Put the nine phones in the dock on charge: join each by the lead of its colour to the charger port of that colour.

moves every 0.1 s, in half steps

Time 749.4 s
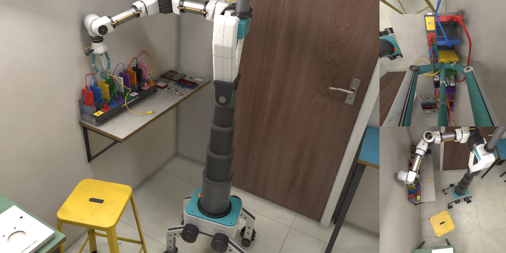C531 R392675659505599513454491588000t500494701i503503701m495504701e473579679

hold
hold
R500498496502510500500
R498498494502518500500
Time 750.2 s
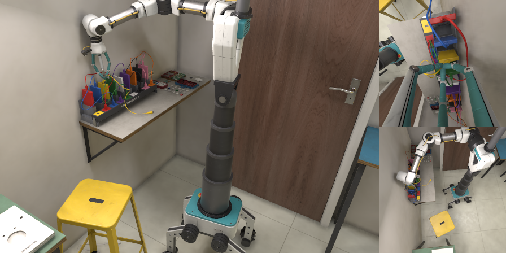C531 R391675659507599512470491595000t500494701i503503701m495504701e472580677

R498498496500518502500
hold
R502498496
hold
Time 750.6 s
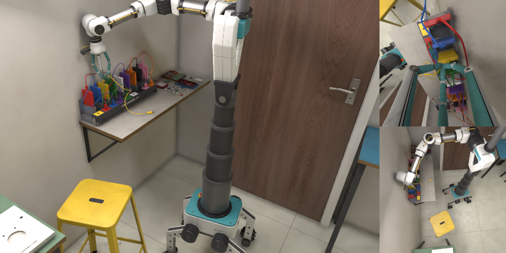C531 R391675659508599511477491597000t500494701i503503701m495504701e471580676

hold
hold
R504500498502500502500
R504500498502498504500
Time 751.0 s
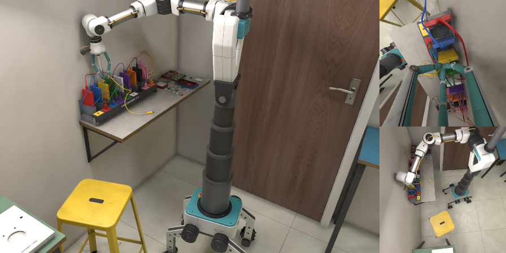C531 R391675658507599511477490597000t500494701i503503701m495504701e471580676

hold
R500498500502496506500
R498496502500494506500
R496496504500494506500
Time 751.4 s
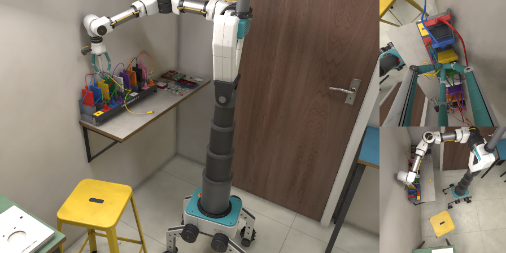C531 R391675659504599512476489596000t500494701i503503701m495504701e472579678

R498496504500494506500t500510496i489492495m511493495
R498496502500494506500t500509497i490493496m510493496
R498496500t500510496i489492495m511493495
Rt500511496i488492494m513492494
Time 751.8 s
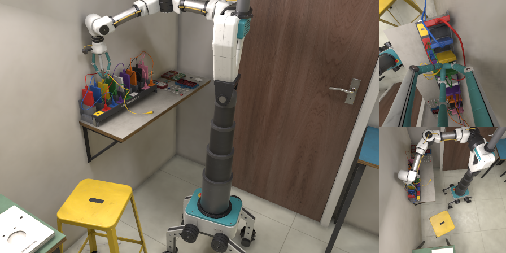C531 R390675659501599512473488596000t500494701i503503701m495504701e473578681

R500498498500498502500t500512496i487491494m514491494
Rt500513495i485490493m515491493
Rt500514494i484490492m516490492
Ri484489492m517490492
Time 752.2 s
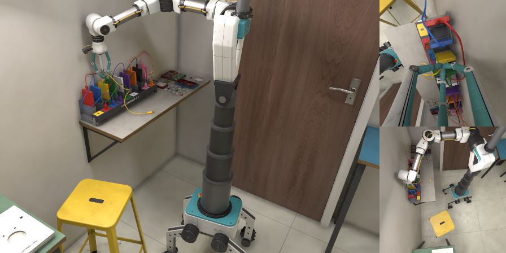C531 R390675660500599512472488595000t500494701i503503701m495504701e474578681

R500498500
R498498500498498504500
R496496502498496506500
R496496504498494508500
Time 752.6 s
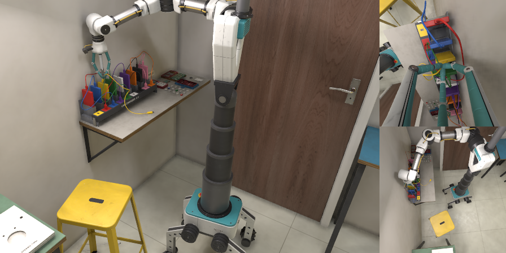C531 R389675660498599511471489595000t500494701i503502701m495503701e474578682

R496496506498494508500
R496498504500494510500t500515495
R496498502500494508500
hold
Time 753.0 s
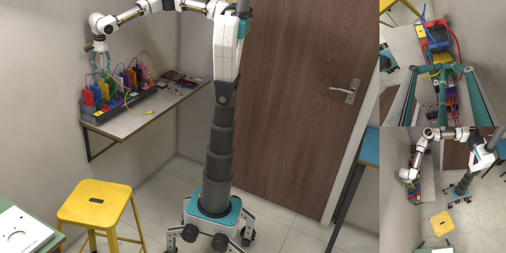C531 R388674661493599511469488594000t500495700i503503701m495503701e476577686

hold
hold
hold
hold
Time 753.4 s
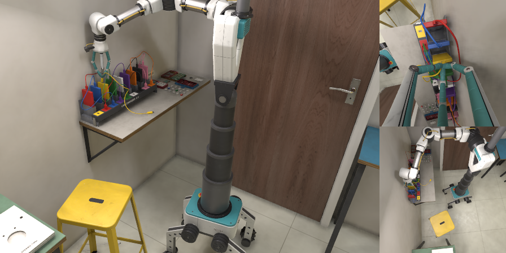C531 R388674661492599510468488594000t500495700i503503701m495503701e476577686

hold
R502500496
R504498496500498500500
R508496494500492494500
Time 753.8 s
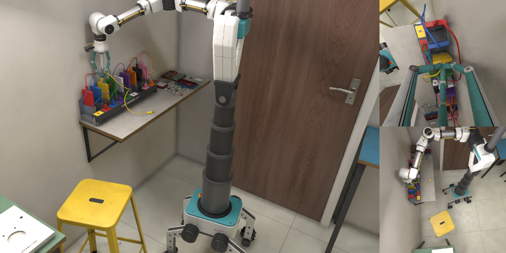C531 R388674661492599510468488594000t500495700i503503701m495503701e476577686

R510496492498486488500
R508496490t500513495i486491493m515491493
Rt500509496i490493495m511493495
R504496496500498498500t500508497i491493496m510494496
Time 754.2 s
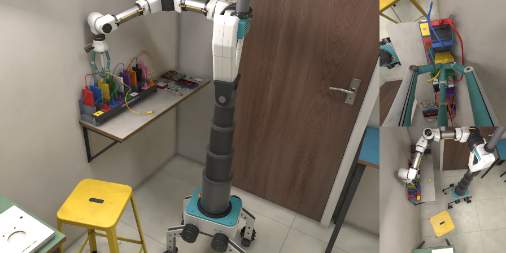C531 R389674660497600509461490592000t500495700i502503701m494504701e476578685

R502496498
hold
hold
hold
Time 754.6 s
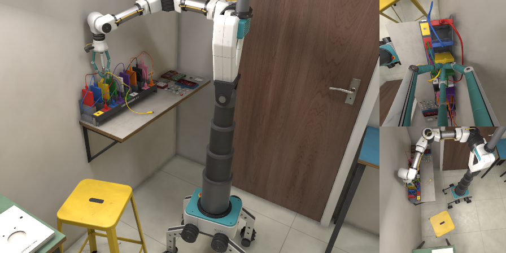C531 R389674660497600509461491592000t500494700i502503701m494503701e475578684

hold
hold
R504476496500496500500e500484498
R506454496500494502500
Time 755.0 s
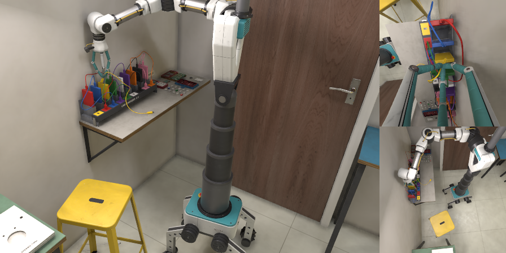C531 R389673660497600509461491591000t500494700i502503701m494503701e475577684

R514424496500490502500
R524408501500486502500
R542404507500482502500
R558410511498480500500
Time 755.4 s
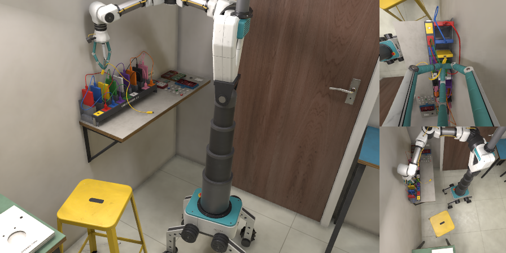C531 R392660660495599509454490588000t500494700i502503701m494503701e480569689

R576420518498480500500e558446565
R582426520496478500500
R586430522496478498500
R585434524498478498500
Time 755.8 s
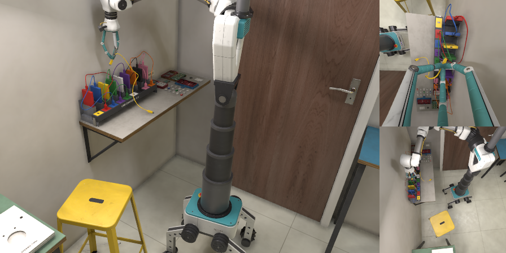C531 R405647664494600506443491582000t500494700i502503701m494503701e491560701

R585434528498480498500
R585438532498480496500
R583442538498480496500
R579444542498480496500e577482552
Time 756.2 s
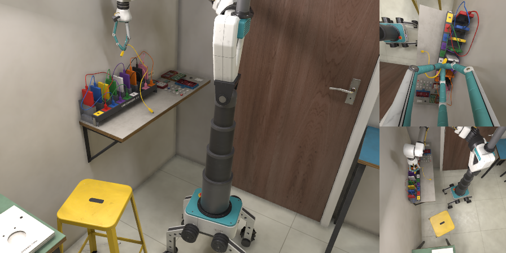C531 R419637669494600504434493575000t500494700i502503701m494503701e503555711

R575450546498480496500e577486548
R573454550498480496500e577490546
R571458554498482496500
R569460558498482496500
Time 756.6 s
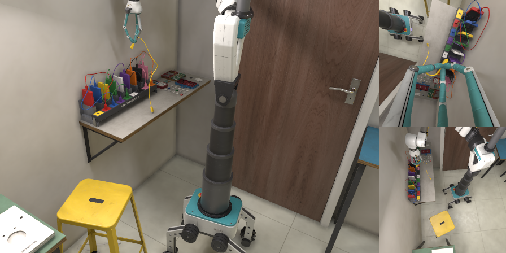C531 R430630677495600503426494567000t500494700i502503701m494503701e517553719

R567462562498482496500
R565466564500482494500
R562466565500482494500
R562468565500484494500
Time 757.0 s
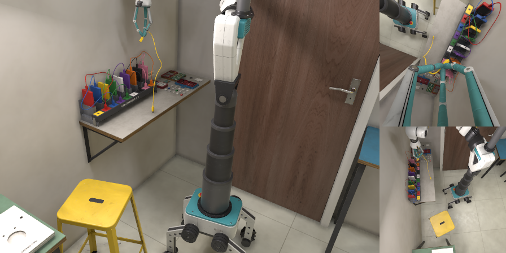C531 R443623689497600501419497558000t500494700i502503701m494503701e529555725

R563468563498484496500e571510526
R561468561498484496500
R553474555500486496500
R545480545500488496500
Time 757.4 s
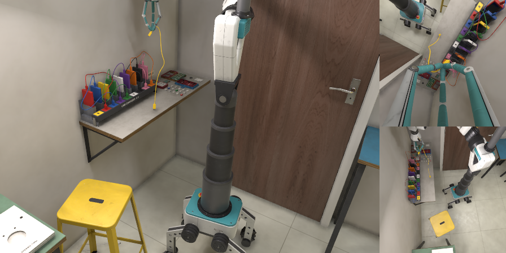C531 R453618700499600500414499550000t500494701i502503701m494503701e540556729

R535486539500490498500
R531490535500492498500
R529492533502492498500
R527494529502492500500
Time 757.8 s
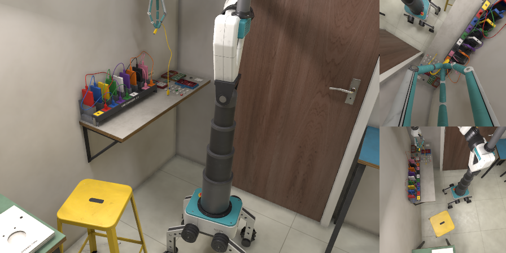C531 R459617707500600499411500546000t500494701i502503701m494503701e546559731

R520496518
hold
R504496500
hold
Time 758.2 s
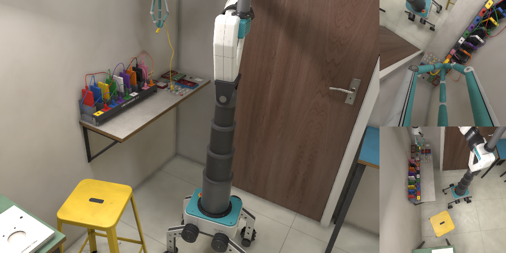C531 R461617710500600500410500543000t500494701i502503701m494503701e549560732

hold
hold
hold
hold
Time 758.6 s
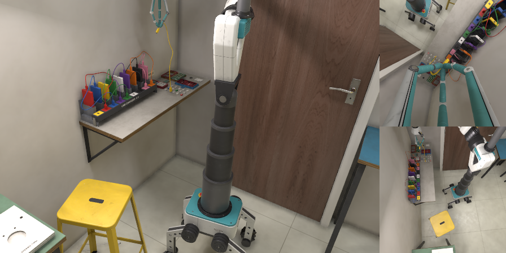C531 R461617710500600500410500543000t500494701i502503701m494503701e549560732

hold
hold
hold
hold
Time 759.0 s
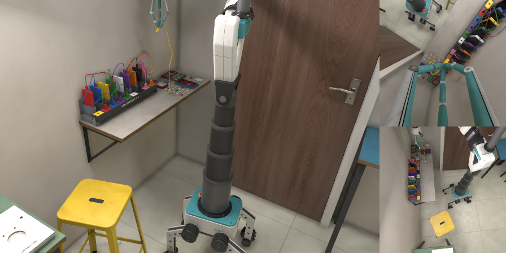C531 R461617710500600500410500544000t500494701i502503701m494503701e549560732

hold
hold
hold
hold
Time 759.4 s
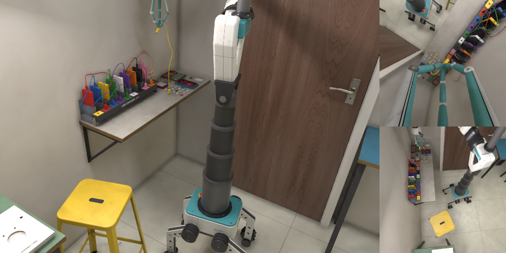C531 R461617710500600500410500544000t500494701i502503701m494503701e549560732

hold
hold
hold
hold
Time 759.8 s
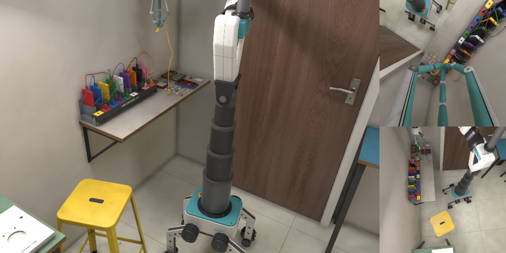C531 R461617710500600500410500544000t500494701i502503701m494503701e549560732

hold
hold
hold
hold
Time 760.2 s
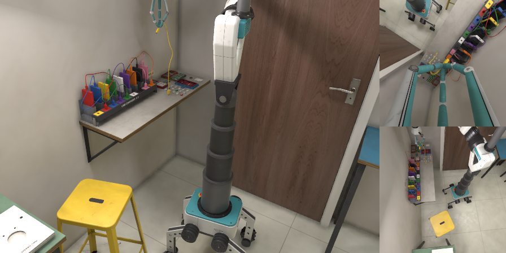C531 R461617710500600500410500544000t500494701i502503701m494503701e549560732

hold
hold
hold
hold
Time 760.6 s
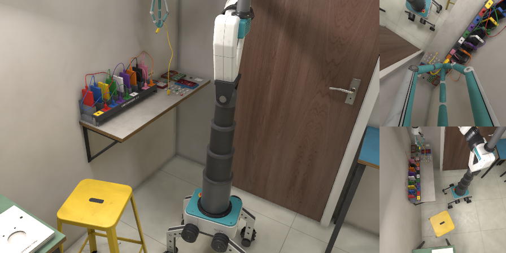C531 R461617710500600500410500544000t500494701i502503701m494503701e549560732

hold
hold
R494504482500498500500
R487510468
